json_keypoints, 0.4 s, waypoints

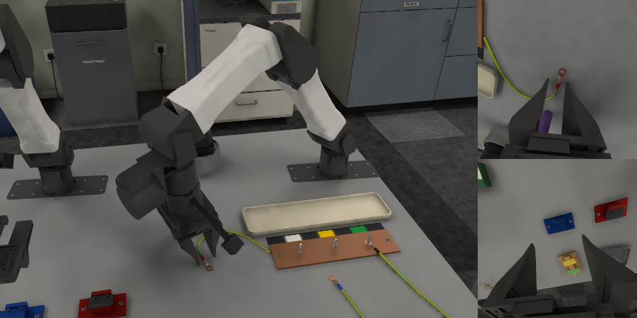R 399 -296 115, -4 2 -100, -3 100 2, 75. L 314 -3 16, -17 11 -98, 39 -91 -16, 27. Camera 907 -19 594, -84 10 -54, 12 99 1
{"right": {"points": [403.1, -298.2, 235.0, 400.2, -343.7, 114.3, 397.5, -248.8, 115.9]}, "left": {"points": [333.9, -15.5, 133.3, 322.9, -24.3, 11.8, 304.6, 18.8, 19.6]}}

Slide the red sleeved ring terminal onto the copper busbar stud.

{"left": {"points": [333.9, -16.2, 131.5, 317.5, -12.3, 12.3, 309.8, 5.8, 15.6]}}
